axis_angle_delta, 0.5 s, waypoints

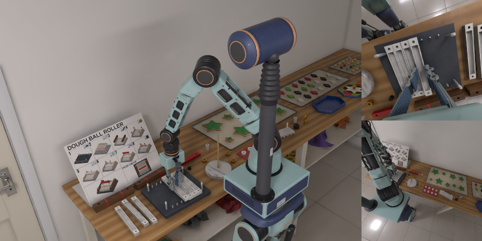R 340 242 62, 0 0 -100, 5 100 0, 22. Base. Camera -760 989 1210, 69 -51 -52, -62 -78 -6

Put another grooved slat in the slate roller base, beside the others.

position: 0.0 0.0 -0.1; gripper: 3.3
base: 0.0 0.0 0.0
